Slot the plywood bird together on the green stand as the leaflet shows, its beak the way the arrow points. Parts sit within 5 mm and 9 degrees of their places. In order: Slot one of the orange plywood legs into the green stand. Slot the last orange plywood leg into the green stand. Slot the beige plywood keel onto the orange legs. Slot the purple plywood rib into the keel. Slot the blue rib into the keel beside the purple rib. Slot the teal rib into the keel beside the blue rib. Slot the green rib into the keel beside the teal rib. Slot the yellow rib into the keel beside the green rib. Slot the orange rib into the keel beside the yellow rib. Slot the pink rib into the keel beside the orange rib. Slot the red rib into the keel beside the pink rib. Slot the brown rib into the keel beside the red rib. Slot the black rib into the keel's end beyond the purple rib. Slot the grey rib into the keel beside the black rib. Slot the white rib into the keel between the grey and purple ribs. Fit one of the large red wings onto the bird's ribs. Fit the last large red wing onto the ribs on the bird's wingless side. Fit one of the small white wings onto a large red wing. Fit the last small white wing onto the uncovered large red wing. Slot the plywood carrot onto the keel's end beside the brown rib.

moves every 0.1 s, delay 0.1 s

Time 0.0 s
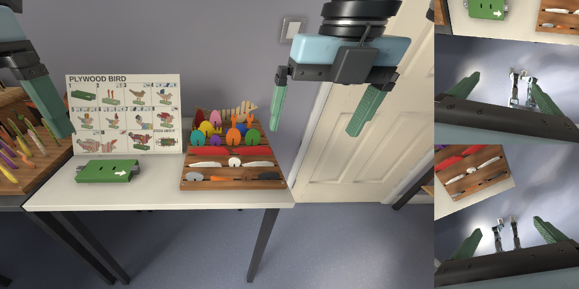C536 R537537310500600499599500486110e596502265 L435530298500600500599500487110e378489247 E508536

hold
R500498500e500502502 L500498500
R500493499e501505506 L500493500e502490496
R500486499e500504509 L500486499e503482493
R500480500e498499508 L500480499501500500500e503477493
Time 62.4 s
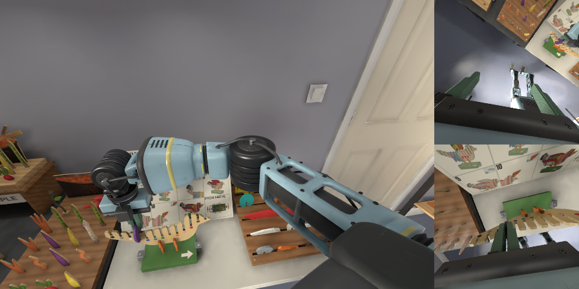C532 R441619325501600500599499515005e517557324 L399537252500600500588500548110e387493176 E472532

R500513500
R500510500
R500506500
R500503500
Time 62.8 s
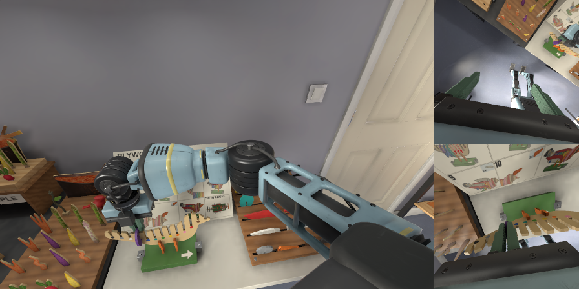C532 R441624325501600500599499515005e517560323 L399537252500600500588500548110e387493176 E472532

hold
hold
R500500500500500500510
R500500500500500500505
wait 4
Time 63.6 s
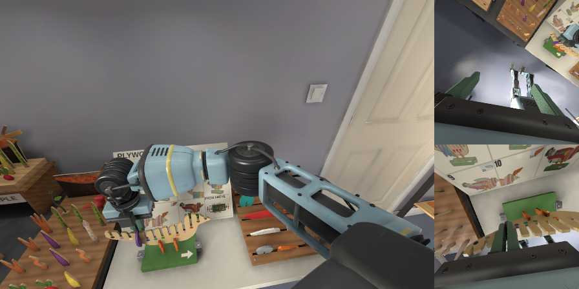C532 R440624325501600500599499515005e516560323 L399537252500600500588500548110e387493176 E472532

hold
hold
R500499500
R500491500
R500481500
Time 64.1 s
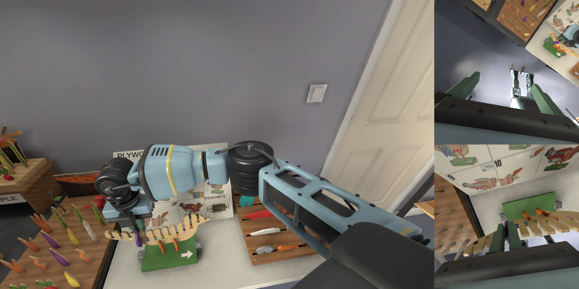C532 R441624325501600500599499515010e517560323 L399537252500600500588500548110e387493176 E472532

R500476500
R503477501500501500500
R516482508500505500500
R531488516500510500500
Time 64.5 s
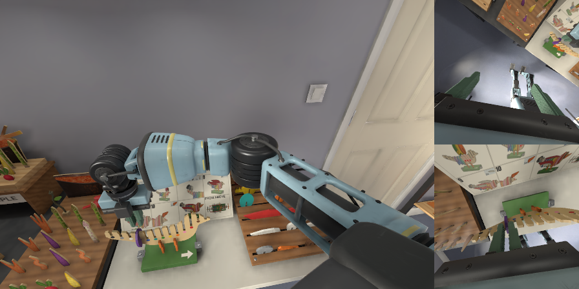C532 R442614326500600500599500514010e518556324 L399537252500600500588500548110e388493176 E472532

R542494522500514500500
R547499524500516500518
R549503524500517500500e548498513
R549505523500517500500e548498510
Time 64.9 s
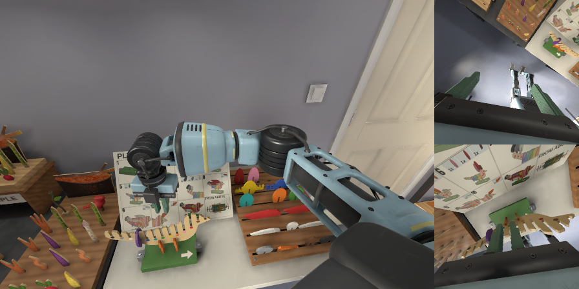C532 R460612335500600500600500492022e534554331 L399537252500600500588500548110e387493176 E472532

R549504524500516500500
R549506524499516500500
R549505524499517500500
R549506524500517499500
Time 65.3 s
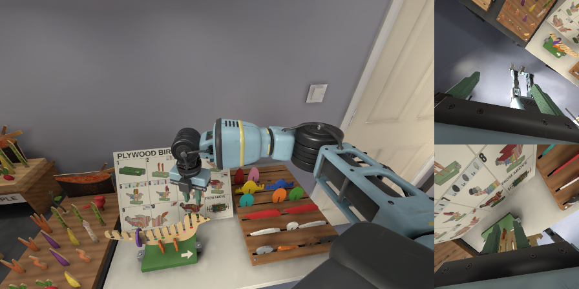C532 R482614345500600500595500468028e555554334 L399537252500600500588500548110e387493176 E472532

R549505524500516499500
R549506524500516500500
R549506524500517500500
R549505524500517500500
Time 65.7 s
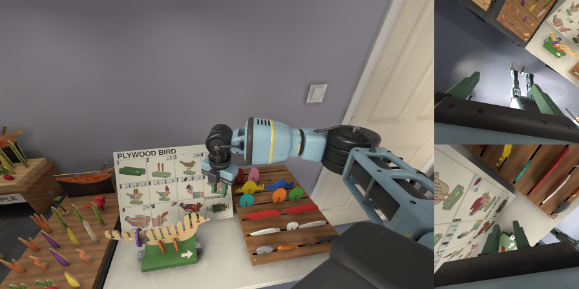C532 R503617356500600500583500445028e574555333 L399537252500600500588500548110e387493176 E472532

R548505524500516500500e532497490
R548506523500516499500
R549505524500517499500
R549505524500517500500
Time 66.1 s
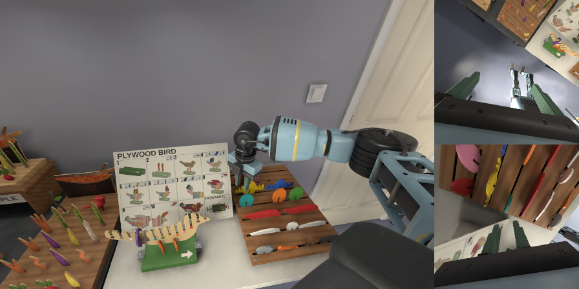C532 R524619366500600500567500426028e588555329 L399537252500600500588500548110e387493176 E472532

R549505524500516500500
R549506524500516500500
R548506524500516500500
R548506523500516500500
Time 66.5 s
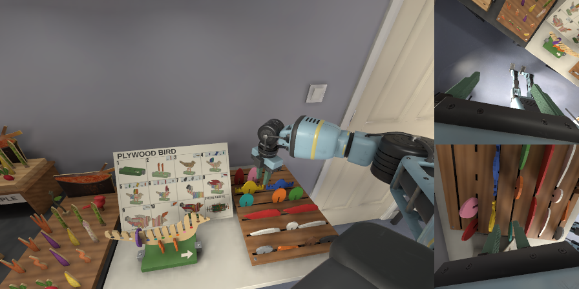C532 R546622377500600499547500411028e598556324 L399537252500600500588500548110e387493176 E472532

R548507523500516500500
R546508522501516500500e507499496
R539510519501514499500
R531511516500511499500
